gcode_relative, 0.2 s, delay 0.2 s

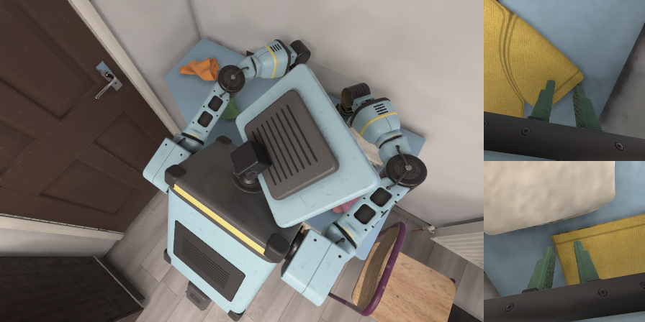R 612 -110 857, 0 0 -100, -100 2 0, 28. L 689 155 858, 1 0 -100, 100 -1 1, 28. Base. Camera 3 -143 1746, 26 30 -92, 57 -81 -10

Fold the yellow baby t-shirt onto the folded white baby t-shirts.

T1 G91 G1 X-0.4 Y-0.2 Z-6.6
T2 G91 G1 X0.1 Y0.4 Z-6.7
